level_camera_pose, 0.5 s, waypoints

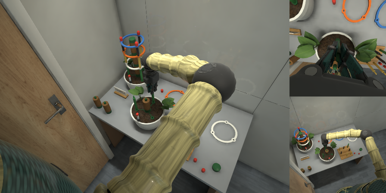R -33 822 733, -1 100 0, 72 0 -69, 11. Base. Camera 1051, -8 77 64, 100 10 0
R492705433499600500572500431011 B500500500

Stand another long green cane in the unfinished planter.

R492711433500600500572500431000
